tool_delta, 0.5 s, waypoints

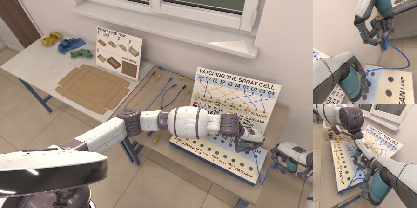R 389 933 353, -17 98 -6, -20 2 98, 0, tips 24 45 134, 28 65 136, 9 55 79. L 317 1002 465, 3 100 -5, -98 1 -21, 0, tips 24 -47 131, 28 -64 133, 9 -56 79. Base. Camera 1084, -11 78 62, 99 14 0

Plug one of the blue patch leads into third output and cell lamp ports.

R498501501500501502501t501506497i501494497m500500500 L499501507499499500500t500495500i500505500m500500500 B501500500
